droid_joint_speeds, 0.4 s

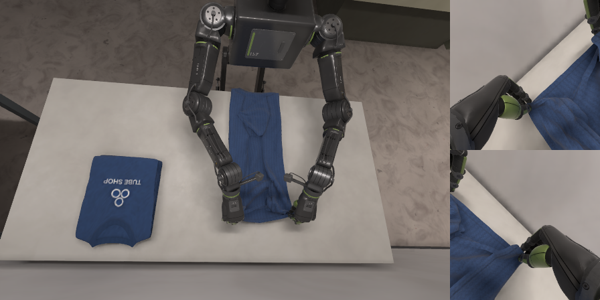R joints 67 11 -49 51 36 -59 18, 724 -106 889, 11 2 -99, 97 20 12, 0, tips 14 38 126, 22 53 126, 3 53 127, -13 47 122, -28 49 109. L joints 68 15 -55 53 40 -58 22, 720 128 884, 10 -1 -99, -98 17 -10, 0, tips 14 -39 125, 21 -53 126, 4 -53 126, -13 -47 122, -27 -49 110. Torso joints 385. Base. Camera 739 -228 1740, -31 9 -95, -1 100 10

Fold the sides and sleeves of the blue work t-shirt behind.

[0.00, -0.02, 0.00, -0.05, 0.00, 0.02, -0.02, 1.00, 0.000, 0.000, 0.000, 0.000, 0.000, 0.000, 0.000, 0.000, 0.000, 0.000, 0.000, 0.000, 0.000, 0.000, 0.000, 0.00, -0.02, 0.00, -0.04, 0.01, 0.02, -0.02, 1.00, 0.000, 0.000, 0.000, 0.000, 0.000, 0.000, 0.000, 0.000, 0.000, 0.000, 0.000, 0.000, 0.000, 0.000, 0.000, 0.000, 0.000, 0.000, 0.000]
